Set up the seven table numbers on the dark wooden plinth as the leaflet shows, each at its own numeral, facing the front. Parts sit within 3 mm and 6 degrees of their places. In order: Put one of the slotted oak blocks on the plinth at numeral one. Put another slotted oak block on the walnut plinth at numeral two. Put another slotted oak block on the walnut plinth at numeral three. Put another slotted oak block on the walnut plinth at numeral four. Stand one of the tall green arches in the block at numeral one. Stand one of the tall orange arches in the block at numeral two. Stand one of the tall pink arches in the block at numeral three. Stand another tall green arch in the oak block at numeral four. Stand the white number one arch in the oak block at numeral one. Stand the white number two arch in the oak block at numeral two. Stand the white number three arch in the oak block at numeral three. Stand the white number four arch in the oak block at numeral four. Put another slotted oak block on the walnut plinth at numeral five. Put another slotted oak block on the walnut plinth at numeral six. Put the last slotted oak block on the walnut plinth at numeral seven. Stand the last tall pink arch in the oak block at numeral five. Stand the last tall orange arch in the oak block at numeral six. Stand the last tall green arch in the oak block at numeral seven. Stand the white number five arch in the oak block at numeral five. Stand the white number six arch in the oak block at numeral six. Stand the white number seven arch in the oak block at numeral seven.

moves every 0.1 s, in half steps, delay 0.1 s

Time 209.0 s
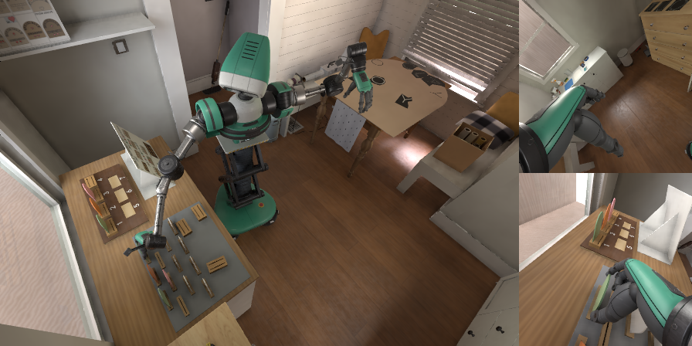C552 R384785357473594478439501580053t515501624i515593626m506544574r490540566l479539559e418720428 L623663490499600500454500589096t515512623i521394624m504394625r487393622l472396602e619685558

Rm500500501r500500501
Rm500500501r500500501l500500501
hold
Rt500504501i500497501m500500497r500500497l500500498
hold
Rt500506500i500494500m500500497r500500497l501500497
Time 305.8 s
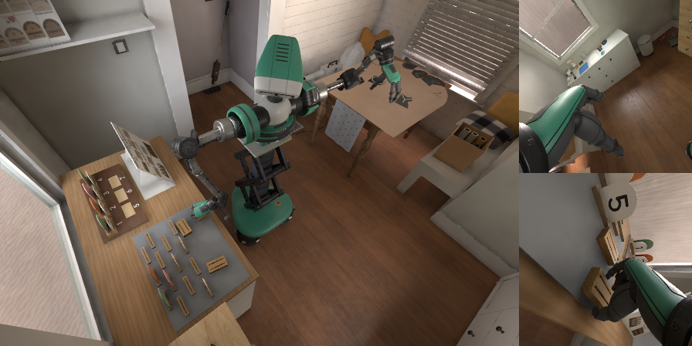C552 R440803417466582545421500439039t515509624i515583625m506543575r490540566l479539559e438692435 L664663512499600500439500579096t515512623i521394624m504394625r487393622l472396602e647685578

Rt500499500i500499500
Rt500499500i500497500
Rt500505499i500492499m500500499r500500499l500500499
Rt500511499i501488498m500500497r500500497l500500497
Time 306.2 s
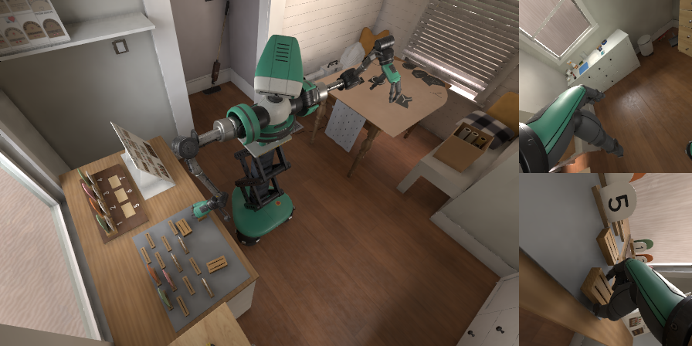C552 R440803417466582545421500439032t515513624i515578626m506544574r490540566l479539559e437692435 L664663512499600500439500579096t515512623i521394624m504394625r487393622l472396602e647685578

Ri501489498
Rt500512499i501488499m500500497r500500497l501500497
Rm500500497r500500497l501501498
Ri501489498m500500497l501501498
R500500500m500500497r500500497l500500498
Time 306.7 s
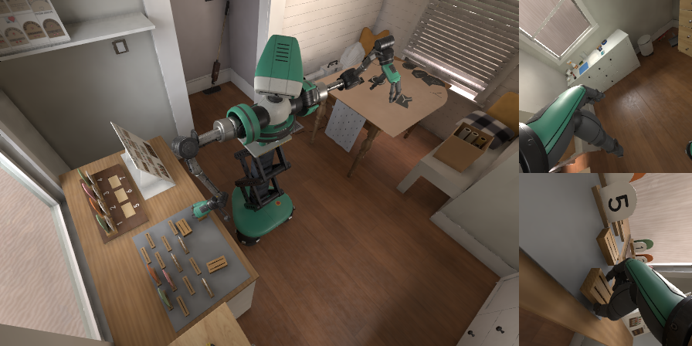C552 R440803417466582545421500439029t515515624i515575626m506544569r490540562l479540555e437692435 L664663512499600500439500579096t515512623i521394624m504394625r487393622l472396602e647685578

hold
Rm500500497r500500497l500500498
R500496500
R500482500
R498468498m500501498r499501499l500501499
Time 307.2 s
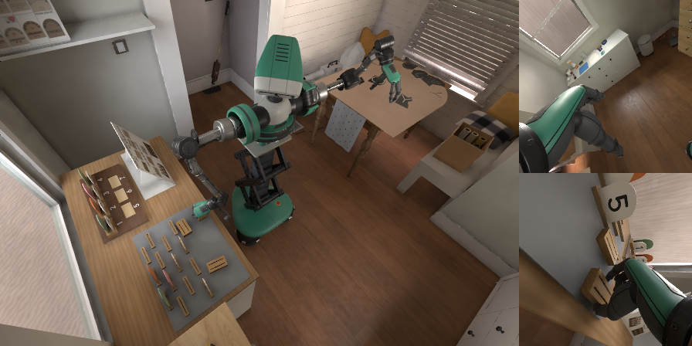C552 R440803417466582545421501439029t515515624i515575625m506544565r491540558l479540552e437692436 L664663512499600500439500579096t515512623i521394624m504394625r487393622l472396602e647685578

R484460499
R466460501
R434470500498502502500t501512498m500501499r500501499l500501499
R410480500
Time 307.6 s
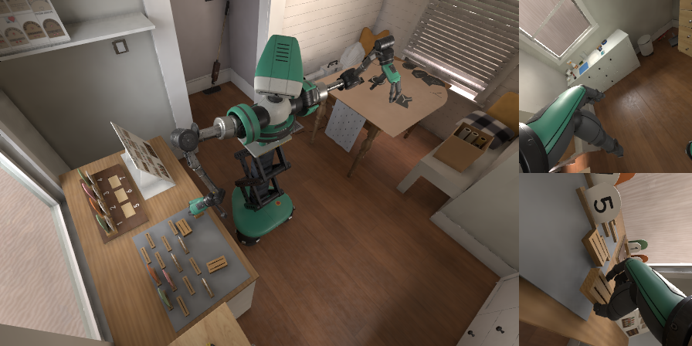C552 R437796417466582545421500439030t515515624i515575625m506545564r490541557l479541552e438683437 L664663512499600500439500579096t515512623i521394624m504394625r487393622l472396602e647685578

R398484501498500502500
R396486501498498504500t501512499r500502499
R398488501
R398488501498500502500
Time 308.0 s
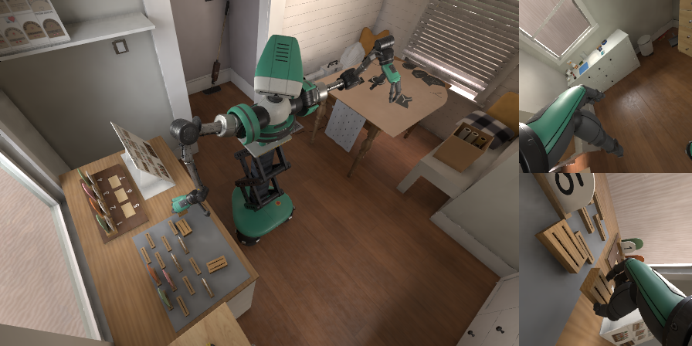C552 R413792418464582544421498439030t515515624i515575625m506545563r490542556l478542551e439674440 L663663512499600500439500579096t515512623i521394624m504394625r487393622l472396602e647685578

R398486501496500502500
R398486501496500504500
R398488501
R398490501498500502500
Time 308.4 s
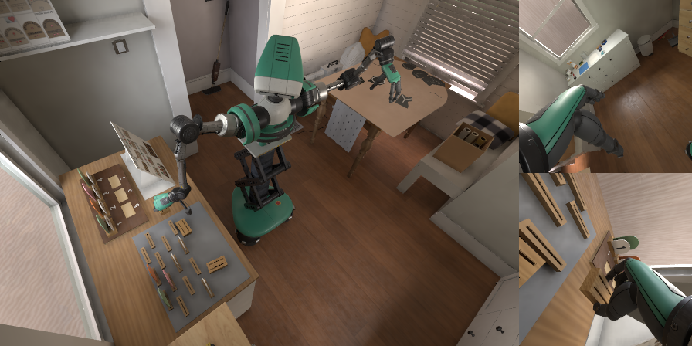C552 R393790418463582543421496439030t515515624i515575625m506545563r490543556l478542551e440672441 L664663512499600500439500579096t515512623i521394624m504394625r487393622l472396602e647685578

R398490501496500504500
R398492501
R398494501498498502500
R398494501496498504500
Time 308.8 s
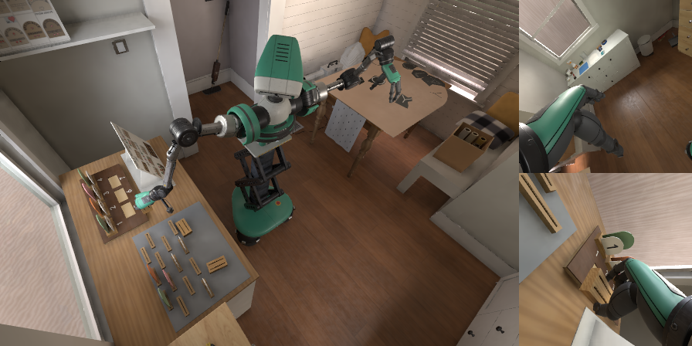C552 R367788418461582542421493440030t515515624i515575625m506545563r490543556l478542551e438676441 L664663512499600500439500579096t515512623i521394624m504394625r487393622l472396602e647685578

R398500501496500504500
R402508503
R430526500498500502500
R460544500
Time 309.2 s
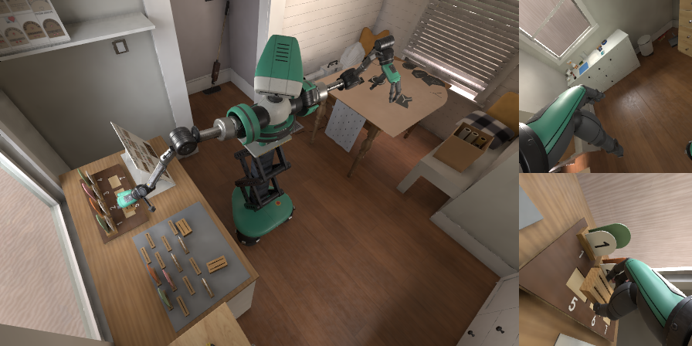C552 R345788419460582541421491439030t515515624i515575625m506545563r490543556l478542551e436687439 L663663512499600500439500579096t515512623i521394624m504394625r487393622l472396602e647685578

R482544500
R496532500
R500518500
hold
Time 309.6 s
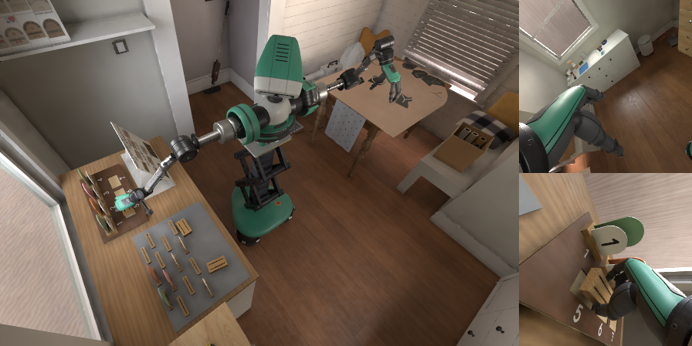C552 R342797418459582540421491439030t515515624i515575625m506545563r490543556l478542551e435698438 L663663512499600500439500579096t515512623i521394624m504394625r487393622l472396602e647685578

R500500500498500502500
hold
hold
R502500500
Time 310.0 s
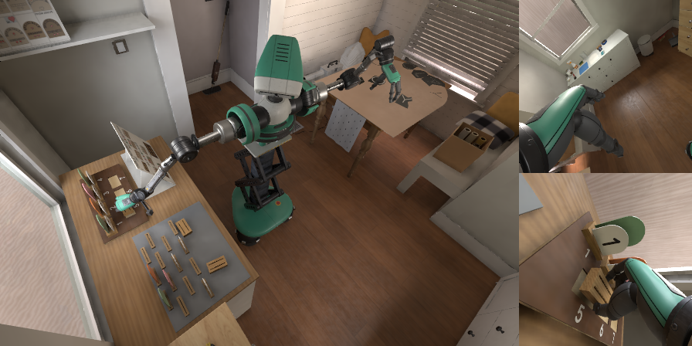C552 R342797418459582540421490439030t515515624i515575625m506545563r490543556l478542551e435699438 L663663512499600500439500579096t515512623i521394624m504394625r487393622l472396602e647685578

hold
hold
hold
R500502498
R502506498502500498500
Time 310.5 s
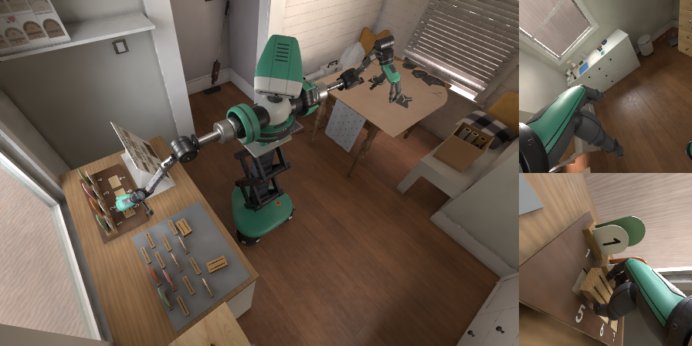C552 R342797418459582540421490439030t515515624i515575625m506545563r490543556l478542551e435699438 L664663512499600500439500579096t515512623i521394624m504394625r487393622l472396602e647685578

R504508496
R503508494502500498500t499512498
R504508496502500496500
R502508498
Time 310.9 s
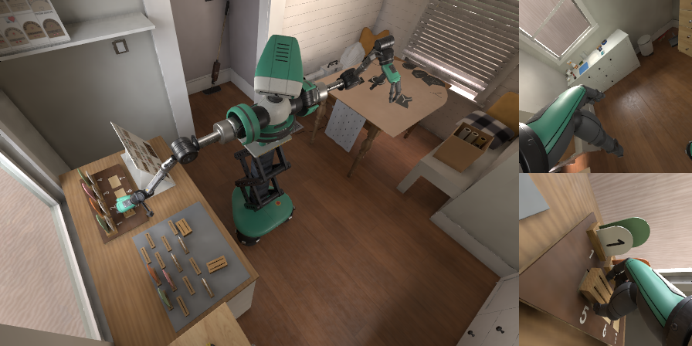C552 R343799417460582541421492439030t515515624i515575625m506545563r490543556l478542551e435701438 L663663512499600500439500579096t515512623i521394624m504394625r487393622l472396602e647685578

R500508500
R498506504
R497502506
R501500506
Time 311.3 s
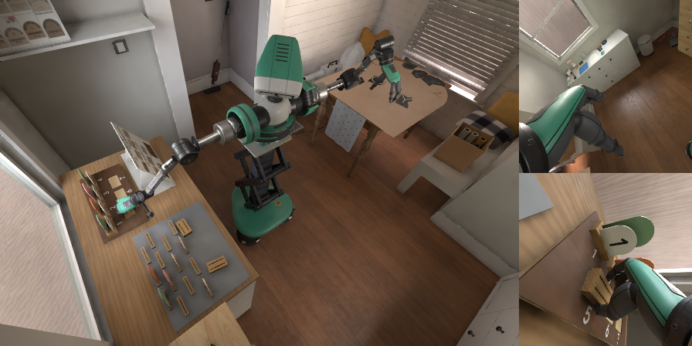C552 R343801417461583541421493439030t514515624i515575625m506545563r490543556l478542551e435703439 L664663512499600500439500579096t515512623i521394624m504394625r487393622l472396602e647685578

R505500506
R504500504504500496500
R500502500507500491500
R498504498507500491500t501510499
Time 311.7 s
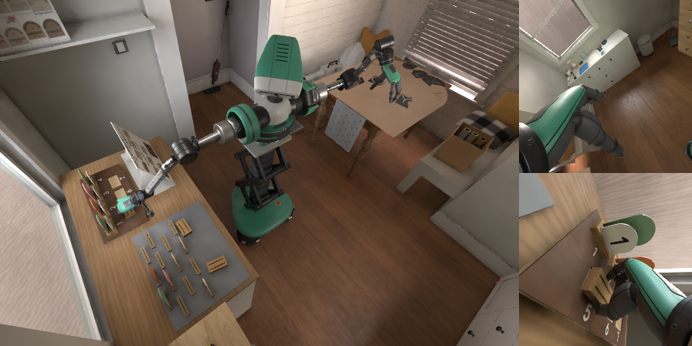C552 R343801418463583542421495439030t515516624i515576625m506545563r490543556l478542551e435702439 L663663512499600500439500579096t515512623i521394624m504394625r487393622l472396602e647685578

R498504498505500491500
R500502498
hold
hold
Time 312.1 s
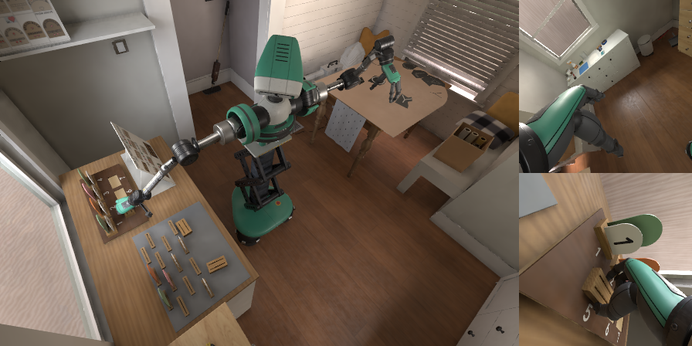C552 R343802418466583545421501439030t515516624i515576625m506545563r490543556l478542551e435705439 L664663512499600500439500579096t515512623i521394624m504394625r487393622l472396602e647685578

R500502500t501508499i501491499
R500502500502500500500t500502500i500497500
Rt500499500i500501500
Rt500499500i500501500
R500500500t500498500i500502500
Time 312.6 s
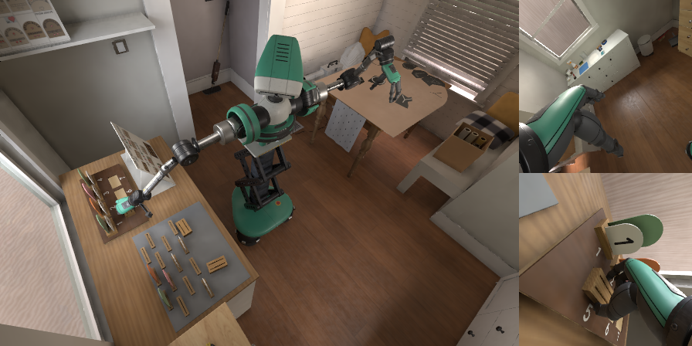C552 R343802418466582545421501439031t515515624i515577625m506545563r490543556l478542551e435705439 L664663512499600500439500579096t515512623i521394624m504394625r487393622l472396602e647685578

Rt500497500i500502500
Rt500494500i500507500m500499502r500499502l500499501
Rt500493500i500508500m500498506r500498504l500499504
Rm500498507r500499503l500499503
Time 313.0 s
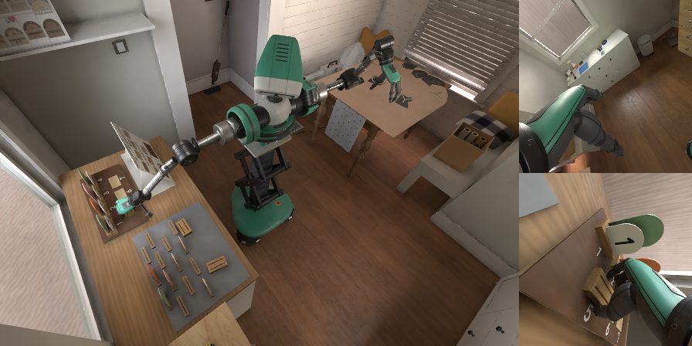C552 R343802418466582545421501439036t515512624i515581625m506545563r490543556l478542551e435705439 L663663512499600500439500579096t515512623i521394624m504394625r487393622l472396602e647685578

Rm500499507r500499506l501499505
Rm500500505r500499505l500500503
Rm500500504r500500504l500500503
Rr500500502l500500502
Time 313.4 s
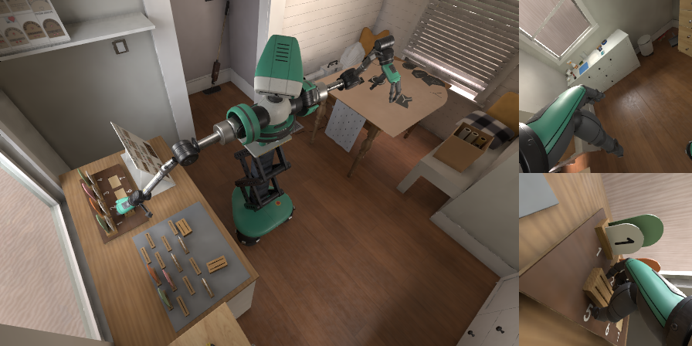C552 R343802418466582545421501439044t515506624i515587625m506543572r490541563l478540556e435705439 L664663512499600500439500579096t515512623i521394624m504394625r487393622l472396602e647685578

Rr500500502
hold
Rl500500501
hold
R500496500
R500480500l501499501
R502466500
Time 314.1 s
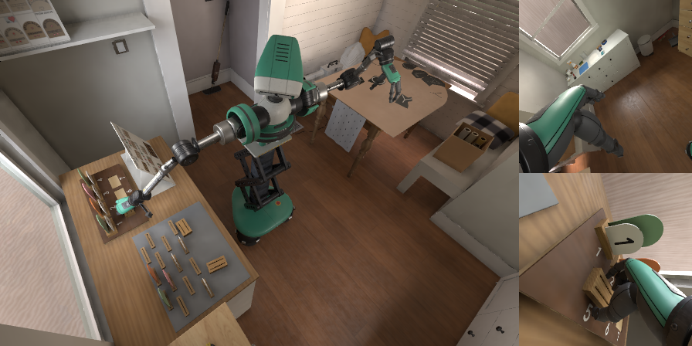C552 R343802418466582545421501439044t515506624i515587625m506543574r490541566l478540559e435705439 L664663512499600500439500579096t515512623i521394624m504394625r487393622l472396602e647685578

R512462497496506500500
R526466494494512501500
R541476488490522501500
R555486483488530501500t500497500i500503500
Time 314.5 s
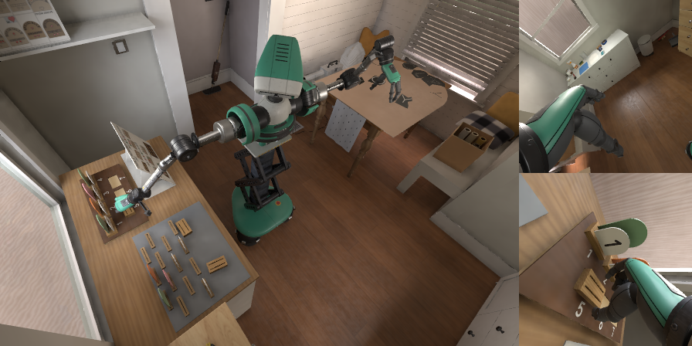C552 R345794417468583545418499443044t515506624i515587625m506543574r490541566l479539560e435696438 L664663512499600500439500579096t515512623i521394624m504394625r487393622l472396602e647685578

R558492481486532501500t500492500i500509500
R561494482486532501500t500487500i500514500
R561494484486534501500t501484499i501515499
R561496484486534501500i501510498
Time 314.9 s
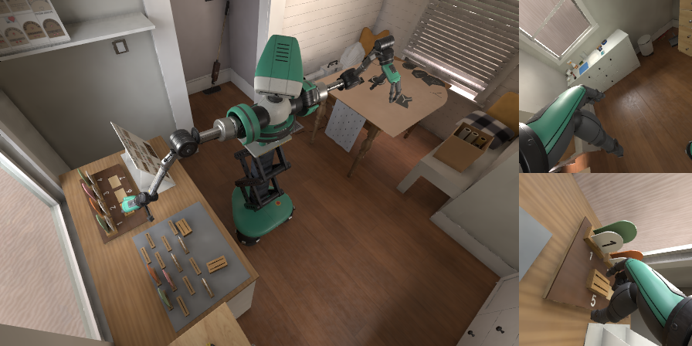C552 R358792413477588542407493463056t515499624i514596625m506543574r490541566l479539560e436688438 L664663512499600500439500579096t515512623i521394624m504394625r487393622l472396602e647685578

R559496483486532501500
R559496483488532501500
R559496485488534501500
R561498484486534501500
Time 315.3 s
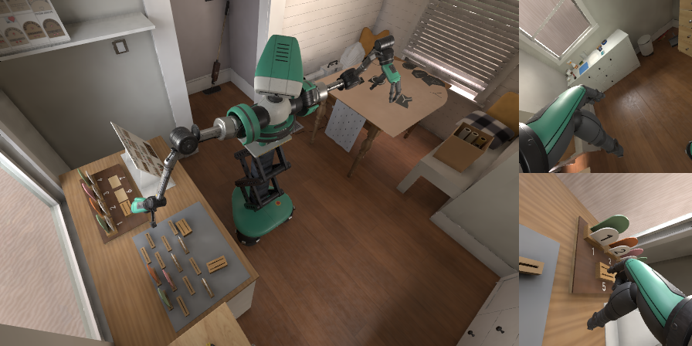C552 R371791409485592537401489488071t516488623i515604624m506543574r490541566l479539560e437685438 L664663512499600500439500579096t515512623i521394624m504394625r487393622l472396602e647685578

R561496482486532499500
R559496483486532501500
R561496484486532501500
R561498484486532501500
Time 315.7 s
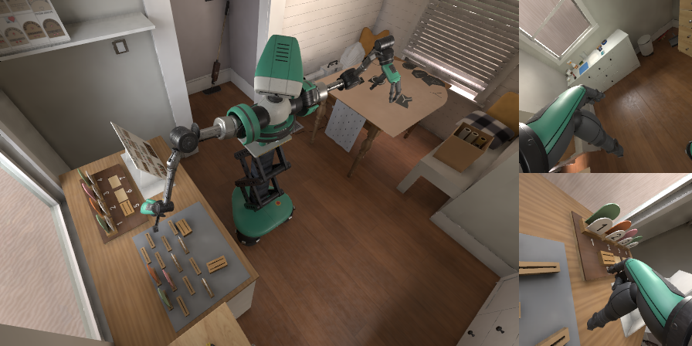C552 R385791405493595529402488515071t516488623i515604624m506543574r490541566l479539560e438683438 L664663512499600500439500579096t515512623i521394624m504394625r487393622l472396602e647685578

R559498485486534501500
R559498485488534501500
R561498484486532501500
R561498484486532501500
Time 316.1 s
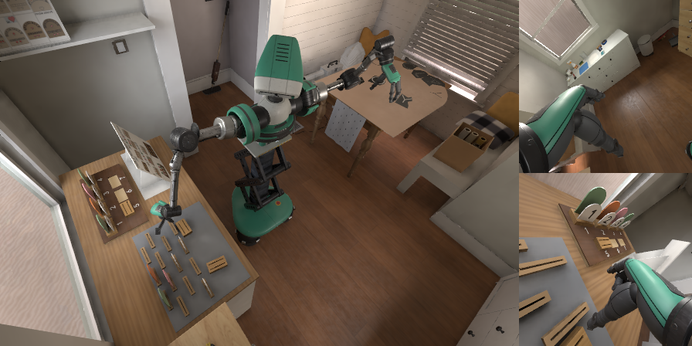C552 R398790402497598520409490540071t516488623i515604624m506543574r490541566l479539560e438683438 L664663512499600500439500579096t515512623i521394624m504394625r487393622l472396602e647685578

R561498484486532501500
R561500484486532501500
R561500484486532501500
R559502487486532501500
